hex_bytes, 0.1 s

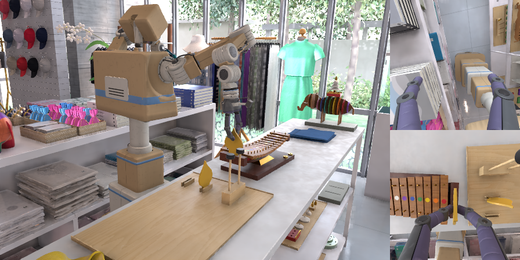R 151 328 1163, 10 99 -9, -65 0 -76, 0, tips 0 -9 145, 0 8 146. L -226 244 1978, 0 100 0, 72 0 -69, 126, tips 0 75 146, 0 -74 147. Base. Camera 498, 0 25 97, 100 -1 0

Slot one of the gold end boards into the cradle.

7FD7F981C800800800FFF800800800800800800800800800800800800000800800800800800800800800800
